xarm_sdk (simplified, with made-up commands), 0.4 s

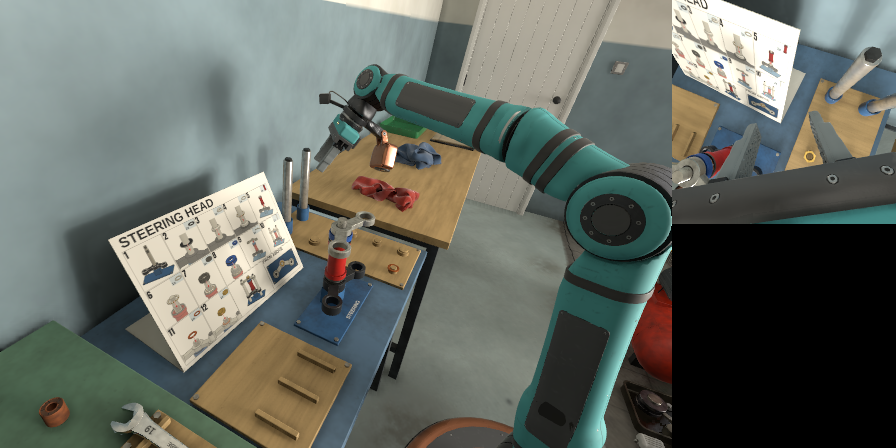R 770 37 311, 28 44 -85, 85 -53 0, 56. Camera 124 575 642, 61 -59 -52, -64 -76 11
arm.set_servo_cartesian([770.1, 37.2, 311.1, -179.9, -31.4, 57.7])
arm.set_gripper_position(434)

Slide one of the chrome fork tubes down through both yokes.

arm.set_servo_cartesian([876.2, 23.8, 313.4, -179.9, -38.2, 27.4])
